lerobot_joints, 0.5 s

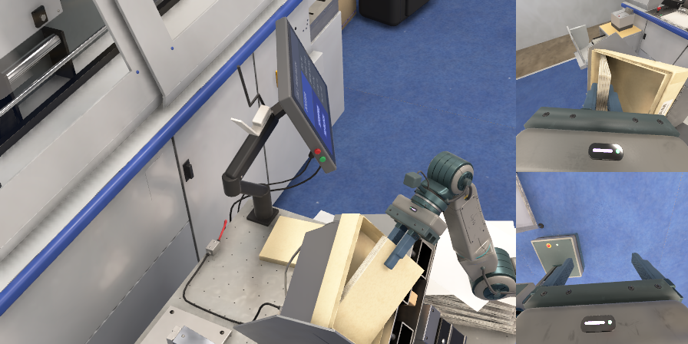R joints 28 108 110 116 -110 21, 353 -529 991, 0 0 -100, 0 -100 0, 110. L joints 99 32 67 -37 -105 -6, 559 709 1259, 29 81 -51, 88 -43 -18, 16. Torso joints 449. Camera 145 1708 2443, 43 -62 -66, -87 -49 -10
{"right_j1.pos": 27.7, "right_j2.pos": 107.6, "right_j3.pos": 110.3, "right_j4.pos": 116.1, "right_j5.pos": -110.0, "right_j6.pos": 20.6, "right_grip.pos": 100, "left_j1.pos": 99.4, "left_j2.pos": 31.5, "left_j3.pos": 66.6, "left_j4.pos": -37.3, "left_j5.pos": -105.2, "left_j6.pos": -6.0, "left_grip.pos": 14, "t1.pos": 449.5}

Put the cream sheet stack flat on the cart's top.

{"right_j1.pos": 27.8, "right_j2.pos": 107.5, "right_j3.pos": 110.3, "right_j4.pos": 116.0, "right_j5.pos": -110.1, "right_j6.pos": 20.7, "right_grip.pos": 100, "left_j1.pos": 101.4, "left_j2.pos": 27.3, "left_j3.pos": 66.0, "left_j4.pos": -51.0, "left_j5.pos": -104.8, "left_j6.pos": -8.6, "left_grip.pos": 0, "t1.pos": 449.7}
